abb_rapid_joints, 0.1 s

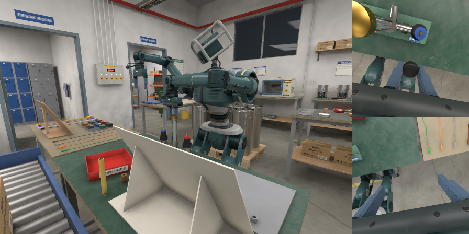R joints 24 130 -12 111 130 -92 9, 285 -437 363, 0 0 -100, 0 -100 0, 110. L joints 97 2 -89 102 -83 90 -80, 325 -77 193, -1 0 -100, 0 -100 0, 30. Torso joints 374. Base. Camera 984 591 395, -70 -68 -20, -70 72 -2
T_ROB_R: MoveAbsJ [24.1,130.4,-11.6,111.2,130.2,-91.6,8.9], vmax, fine, tool0;
T_ROB_R: g_MoveTo 110.0;
T_ROB_L: MoveAbsJ [96.7,2.5,-88.7,102.2,-82.6,90.0,-80.2], vmax, fine, tool0;
T_ROB_L: g_MoveTo 30.1;
Set_torso [373.8];
Set_base [0.0,0.0,0.0];

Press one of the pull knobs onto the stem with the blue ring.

T_ROB_L: MoveAbsJ [96.3,1.5,-89.1,93.9,-83.4,90.4,-87.5], vmax, fine, tool0;
T_ROB_L: g_MoveTo 18.7;
Set_base [0.0,0.2,0.0];
